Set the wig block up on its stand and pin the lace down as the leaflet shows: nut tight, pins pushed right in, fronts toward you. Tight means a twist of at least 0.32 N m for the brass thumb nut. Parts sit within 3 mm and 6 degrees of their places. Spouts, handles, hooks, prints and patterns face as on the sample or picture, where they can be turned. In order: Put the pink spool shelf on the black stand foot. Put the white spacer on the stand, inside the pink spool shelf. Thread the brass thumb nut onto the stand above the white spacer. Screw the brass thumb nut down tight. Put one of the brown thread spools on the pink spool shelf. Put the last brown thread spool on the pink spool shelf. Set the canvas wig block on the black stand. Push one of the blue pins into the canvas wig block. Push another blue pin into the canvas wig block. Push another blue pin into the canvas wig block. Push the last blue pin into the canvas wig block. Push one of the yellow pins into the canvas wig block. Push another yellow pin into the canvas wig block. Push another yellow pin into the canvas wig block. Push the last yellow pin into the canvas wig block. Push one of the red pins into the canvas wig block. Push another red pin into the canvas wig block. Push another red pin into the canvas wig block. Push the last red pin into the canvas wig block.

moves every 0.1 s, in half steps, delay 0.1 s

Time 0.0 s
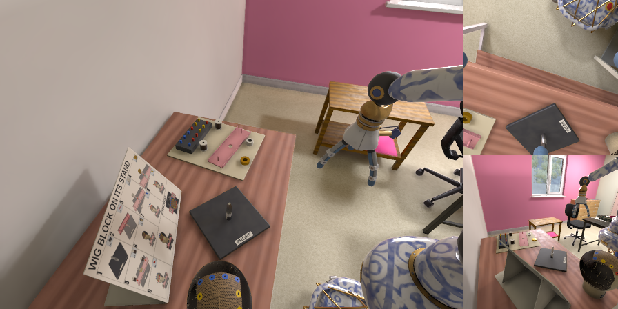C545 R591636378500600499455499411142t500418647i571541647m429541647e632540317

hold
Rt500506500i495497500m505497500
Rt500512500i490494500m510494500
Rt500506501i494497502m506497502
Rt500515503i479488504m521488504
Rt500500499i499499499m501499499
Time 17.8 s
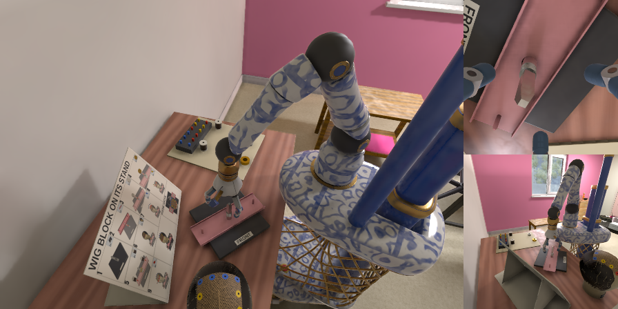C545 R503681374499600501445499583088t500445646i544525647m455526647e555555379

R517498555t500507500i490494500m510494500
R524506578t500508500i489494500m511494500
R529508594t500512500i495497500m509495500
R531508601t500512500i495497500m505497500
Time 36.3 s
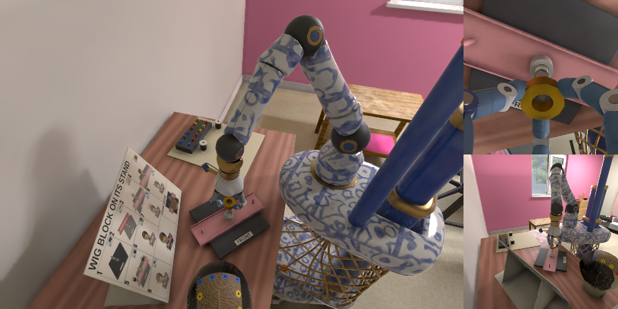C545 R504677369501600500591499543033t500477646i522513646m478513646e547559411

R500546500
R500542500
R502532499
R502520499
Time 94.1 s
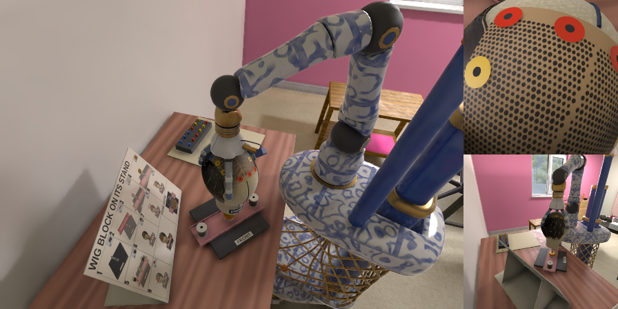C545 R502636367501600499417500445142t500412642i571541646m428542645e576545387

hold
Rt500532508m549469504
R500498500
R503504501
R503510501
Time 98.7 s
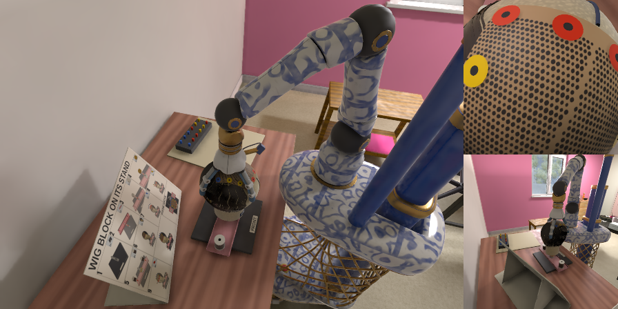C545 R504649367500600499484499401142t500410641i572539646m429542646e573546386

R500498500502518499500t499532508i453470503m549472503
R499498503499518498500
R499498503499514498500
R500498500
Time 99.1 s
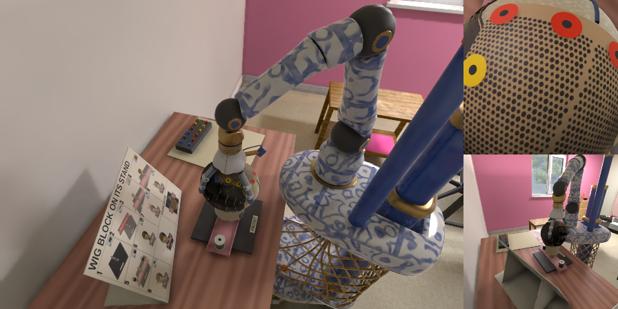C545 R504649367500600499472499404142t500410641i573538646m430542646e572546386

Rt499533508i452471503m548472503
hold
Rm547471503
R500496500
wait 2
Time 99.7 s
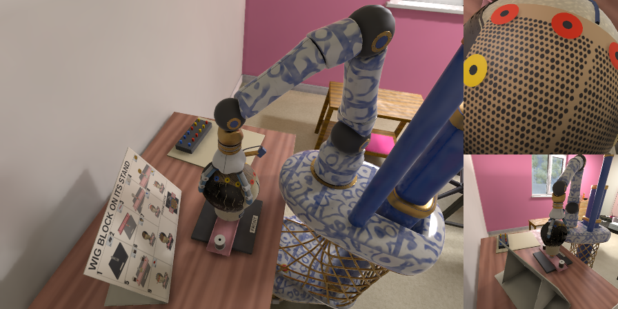C545 R504649367501600499470499405142t500410641i572539646m430541646e572546386

hold
Rt500531509i454473504m545472504
R500500500t500515506i478487506m521487506
R500502500t500500499i500500501m500500501
Rt500499500i501500500m499501500
Rt500499500i501500500
Rt500499501i501500500m499500500
Rt500498500i502501499m498501499
Rt500497498i506505496m494503496
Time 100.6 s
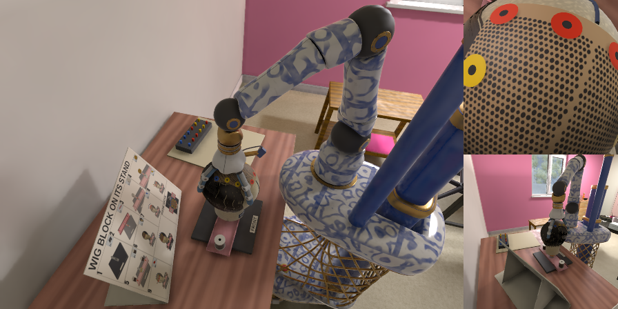C545 R504649367501600499470499405142t500406640i576541645m426543645e572546385

R500500500t500495495i510508491m489506491
R500494500t500497496i506506494m492504494
R500486500t500500499
R500474500t500502502i500501500m499500500
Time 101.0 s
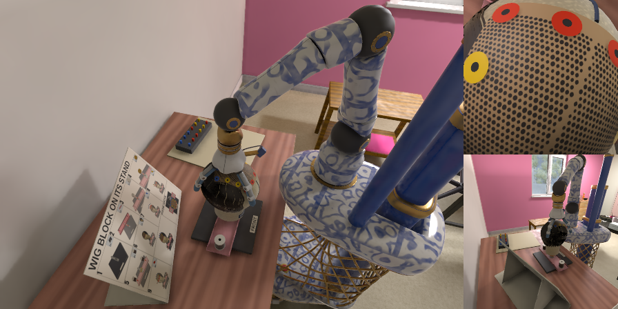C545 R504648367501600499470499405142t500402636i583547638m417548638e573546386

R500462500t500503502
R501458502
R501460502t500501501
R500470500
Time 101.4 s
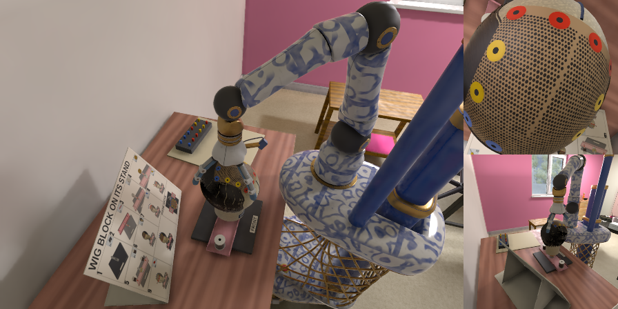C545 R504640367501600499470499405142t500405638i583547639m417548639e575545387

R500482500
R500490500
hold
hold
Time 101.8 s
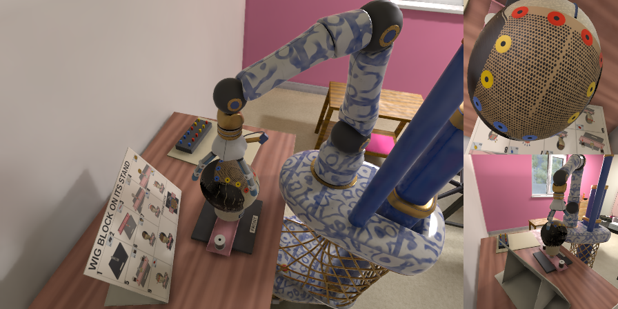C545 R504637367501600499470499405142t500405639i583547639m417548639e577545388

hold
R500490500t500507504i493496505m507496505
R500476500t500512508i488494508m511493508
R500460500t500512507i488493507m512493507
R500448500t500510504i489494504m512493504
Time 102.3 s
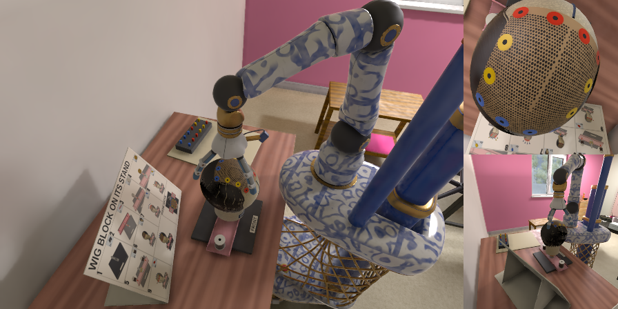C545 R504634367501600499470499405142t500411642i578545642m422545642e577544389

R498450507500502500500t500508502i490494502m511494502
R492462515500506500500t500506500i490494500m510495500
R483472534500512500500t500504500i490494500m510494500
R475480554500518500500t500505500i490494500m510494500
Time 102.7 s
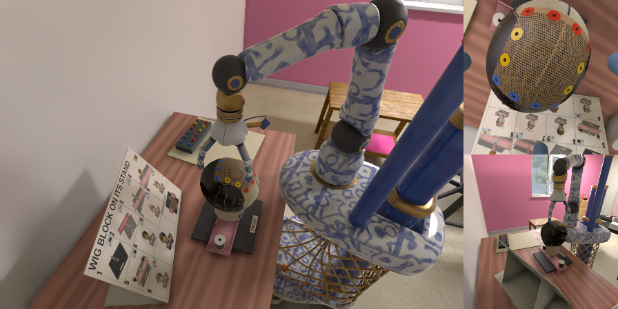C545 R503623369501600499467499406131t500423647i562536647m438536647e579544391

R467486569500522500500t500509500i490494500m510494500
R463494576500524500500t500510500i490494500m510494500
R463510578502526499500t500510500i490494500m510494500
R465522576502526499500t500509500i490494500m510494500
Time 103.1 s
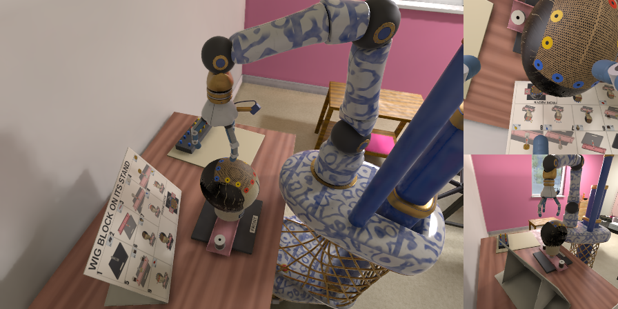C545 R495621384501600498452499413105t500433647i550529647m450529647e574545392

R465534571501526502500t500508500i490494500m510494500
R466544567501526502500t500509500i490494500m510494500
R468552564500526500500t500509500i490494500m510494500e454518493
R469556562502524499500t500510500i489494500m510494500
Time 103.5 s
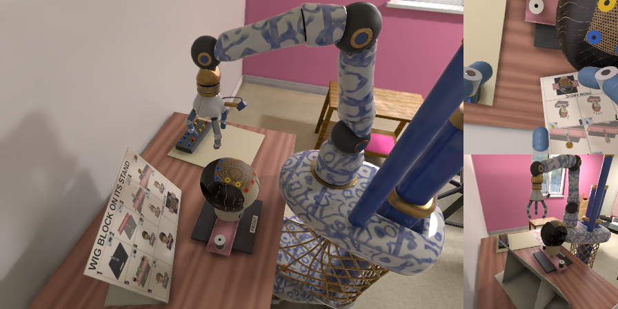C545 R489628398501600498437499422084t500443647i540523647m460523647e567547392

R472556559503524501500t500509500i489494500m511494500
R472556559501526502500t500511500i489494500m511494500
R472558559501526502500t500512500i489494500m511494500
R470560559501526502500t500512500i489494500m511494500
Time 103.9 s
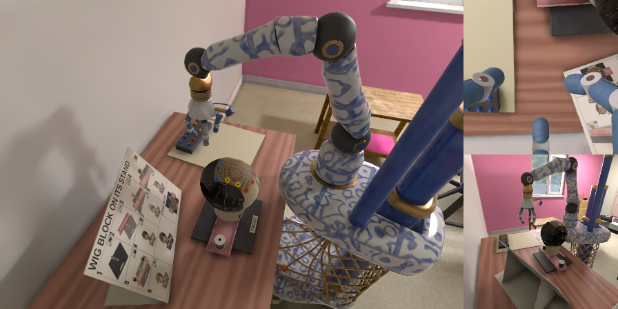C545 R481642413501600499422500438053t500456647i526515647m474515647e553554393

R472558557501526502500t500513500i495497500m505497500
R470556559501526502500t500513500i495497500m505497500
R470558559502524499500t500513500
R470556559502524499500t500503499i495497498m505497498
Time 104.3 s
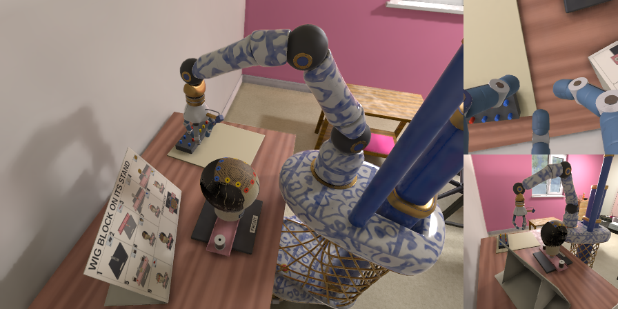C545 R474655426500600499411500455031t500472647i518511647m482511647e541562397

R471554561501526502500t500512494i483490491m517490491
R471554563501526502500t500504500i500499500m500499500
R469552564501526502500t500509498i493496497m507496497
R469552562501526502500t500512495i489494493m511494493e457558530
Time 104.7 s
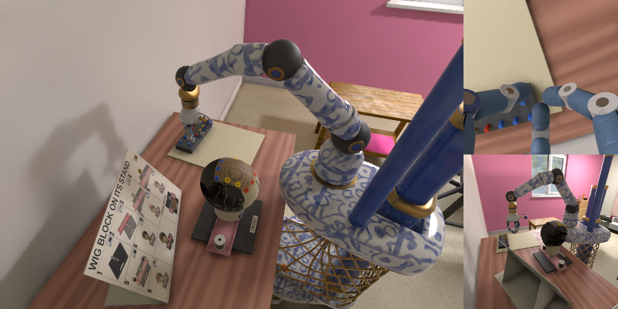C545 R468668439501600499404500473011t500482645i510505644m490505644e530574404

R469550562501524502500t500498501i505503502m495503502
R470546559501524502500i509506504m491506504
R476538551501520502500i510507505m490507505
R481530539501514502500t500497502
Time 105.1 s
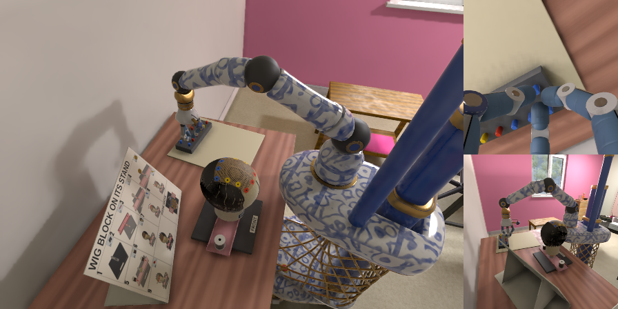C545 R461679453501600499400500491016t500482646i513508645m487507645e523587412

R489524520501508502500
R497520505
R499510498
R500504500
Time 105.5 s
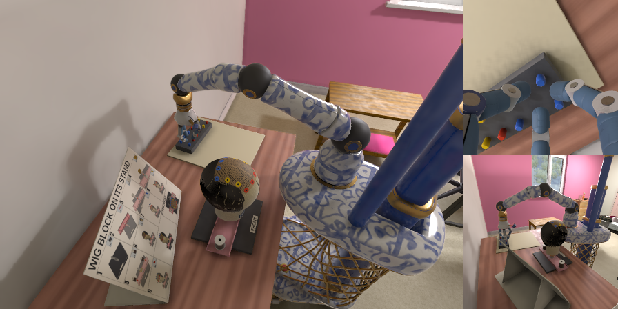C545 R459683457500600499400500496022t500480647i516510646m484509646e521591414

hold
hold
R500506500
R500518500
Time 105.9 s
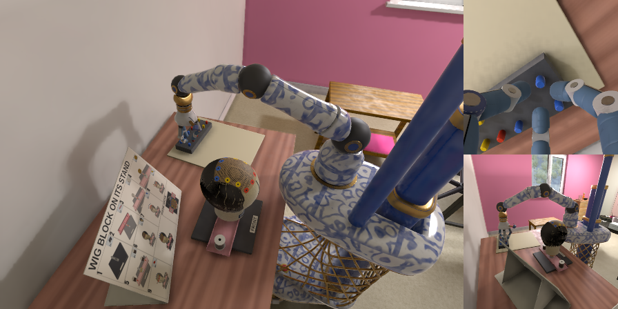C545 R459684457500600499400500496022t500481647i516510646m484509646e521591414

R500530500
R500534500
R500530500
R500522500
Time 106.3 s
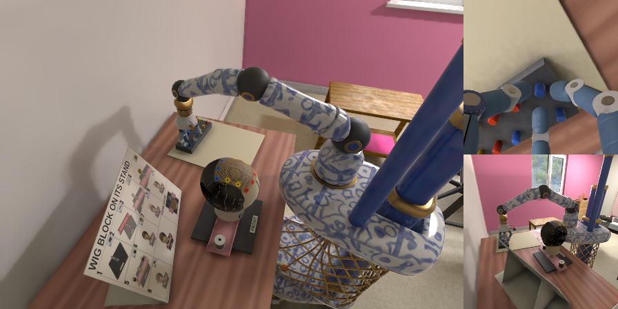C545 R459691457500600499400500496022t500481647i516510646m484510646e520595415

R500510500
hold
hold
Rt500505500i496498500m504498500
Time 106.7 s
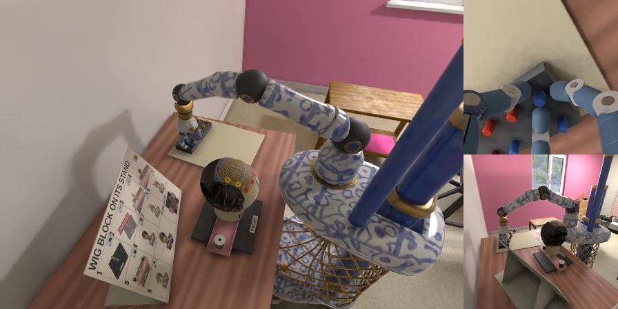C545 R459693457500600499400500496022t500481647i516510646m484510646e520595415

hold
Rt500506500i496498500m504498500
Rt500506500i496497500m504498500
Rt500505500i496497500m504498500
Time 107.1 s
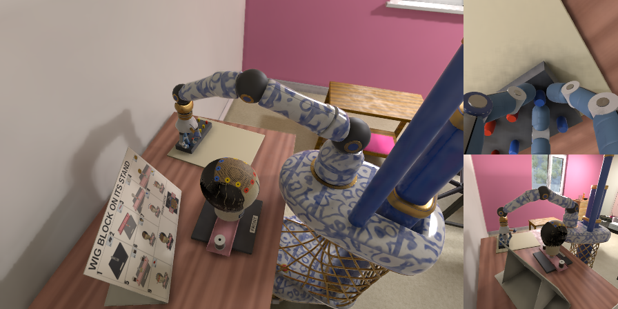C545 R459693457500600499400500496013t500486647i513508646m487508646e520595415

Rt500506500i496497500m504497500
Rt500501500i499500500m501499500
Rt500509495i490494494m510494494
R500492500t500516490i480489486m520488486
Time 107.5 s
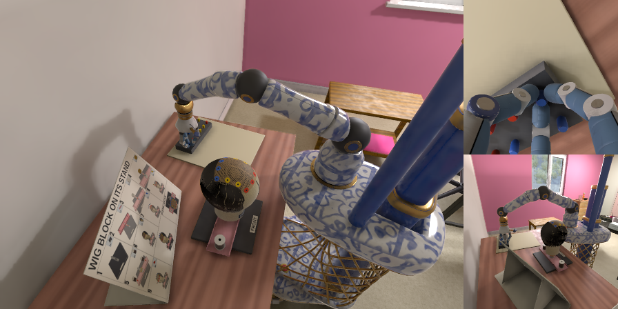C545 R459692457500600499400500496008t500489648i511506647m489507647e520595415

R500480500t500522486i474485480m526485480
R502466499
R503458495t500520487i476485481
R509458476501498497500m524485481
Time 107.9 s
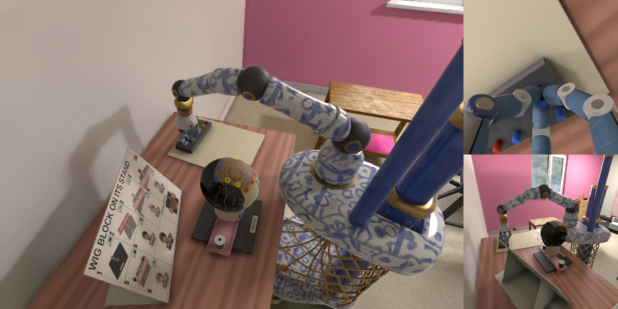C545 R459687456500600499400500496005t500491646i509506646m490506646e520593415

R518458457501496496500t500519488
R523450440503494495500e520450448
R528442429502494493500e525446440
R528436422500494494500e530446442
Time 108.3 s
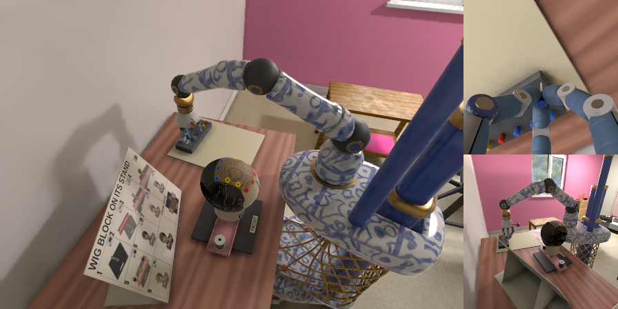C545 R463677446502600500400502492005t500491646i509506646m490506646e524583407

R528432422500494494500
R526430423501494491500
R524430421501494491500
R521428425501492491500
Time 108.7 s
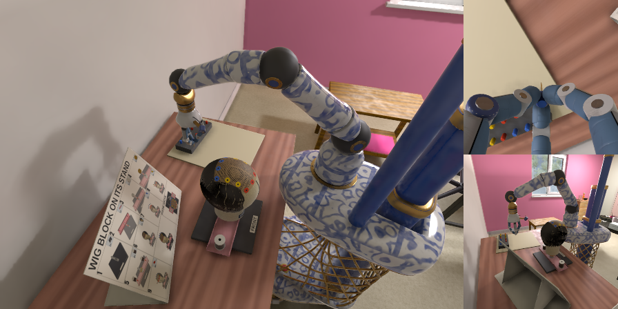C545 R470660427507600502401507487005t500491646i509506646m490506646e534569393

R521426426501492491500
R519426427500494492500
R517424426500494492500
R516424424500494492500
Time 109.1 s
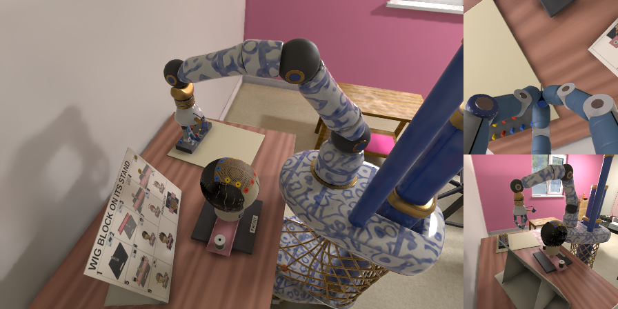C545 R474644411512599503402513482005t500491646i509506646m490506646e543562386

R516426424501494491500
R518428423502492493500
R521432420500492494500e523490472
R527442416500494492500
